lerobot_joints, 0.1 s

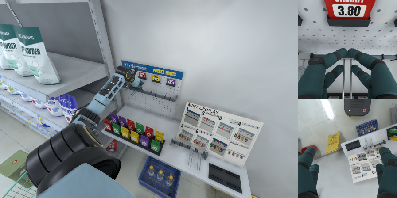R joints -14 146 46 101 -33 94 134, 375 -168 592, 0 0 -100, 0 100 0, 112, tips 19 -66 131, 19 66 131, -19 66 131, -19 -66 131. L joints 12 53 16 86 44 -72 96, 540 598 313, 60 21 -77, 34 -94 1, 0, tips 19 8 131, 19 -8 132, -19 -15 132, -19 15 132. Torso joints 852. Base. Head 45 40. Camera 113 62 762, 54 54 -64, 71 -71 0
{"right_j1.pos": -13.5, "right_j2.pos": 146.5, "right_j3.pos": 46.3, "right_j4.pos": 100.9, "right_j5.pos": -32.8, "right_j6.pos": 93.8, "right_j7.pos": 134.4, "right_grip.pos": 100, "right_thumb_x.pos": 18.6, "right_thumb_y.pos": -65.9, "right_thumb_z.pos": 131.1, "right_index_x.pos": 18.6, "right_index_y.pos": 65.7, "right_index_z.pos": 131.2, "right_middle_x.pos": -18.6, "right_middle_y.pos": 65.7, "right_middle_z.pos": 131.2, "right_ring_x.pos": -18.6, "right_ring_y.pos": -65.7, "right_ring_z.pos": 131.2, "left_j1.pos": 11.9, "left_j2.pos": 52.8, "left_j3.pos": 15.9, "left_j4.pos": 85.9, "left_j5.pos": 44.4, "left_j6.pos": -72.2, "left_j7.pos": 96.3, "left_grip.pos": 0, "left_thumb_x.pos": 18.8, "left_thumb_y.pos": 8.5, "left_thumb_z.pos": 130.7, "left_index_x.pos": 18.6, "left_index_y.pos": -8.2, "left_index_z.pos": 131.6, "left_middle_x.pos": -18.6, "left_middle_y.pos": -14.6, "left_middle_z.pos": 132.4, "left_ring_x.pos": -18.6, "left_ring_y.pos": 15.0, "left_ring_z.pos": 132.3, "t1.pos": 851.8, "forward.pos": 0.0, "left.pos": 0.0, "turn_left.pos": 0.0, "pan.pos": 45.0, "tilt.pos": 39.9}

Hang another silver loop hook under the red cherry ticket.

{"right_j1.pos": -13.4, "right_j2.pos": 146.4, "right_j3.pos": 46.3, "right_j4.pos": 101.1, "right_j5.pos": -32.8, "right_j6.pos": 93.8, "right_j7.pos": 134.5, "right_grip.pos": 100, "right_thumb_x.pos": 18.6, "right_thumb_y.pos": -65.8, "right_thumb_z.pos": 131.2, "right_index_x.pos": 18.6, "right_index_y.pos": 65.7, "right_index_z.pos": 131.2, "right_middle_x.pos": -18.6, "right_middle_y.pos": 65.7, "right_middle_z.pos": 131.2, "right_ring_x.pos": -18.6, "right_ring_y.pos": -65.7, "right_ring_z.pos": 131.2, "left_j1.pos": 12.5, "left_j2.pos": 52.9, "left_j3.pos": 15.2, "left_j4.pos": 85.3, "left_j5.pos": 43.7, "left_j6.pos": -71.6, "left_j7.pos": 96.3, "left_grip.pos": 0, "left_thumb_x.pos": 18.6, "left_thumb_y.pos": 9.0, "left_thumb_z.pos": 130.4, "left_index_x.pos": 18.6, "left_index_y.pos": -8.7, "left_index_z.pos": 131.0, "left_middle_x.pos": -18.6, "left_middle_y.pos": -5.0, "left_middle_z.pos": 129.2, "left_ring_x.pos": -18.6, "left_ring_y.pos": 5.3, "left_ring_z.pos": 128.9, "t1.pos": 851.9, "forward.pos": 0.0, "left.pos": 0.0, "turn_left.pos": 0.0, "pan.pos": 44.9, "tilt.pos": 40.0}
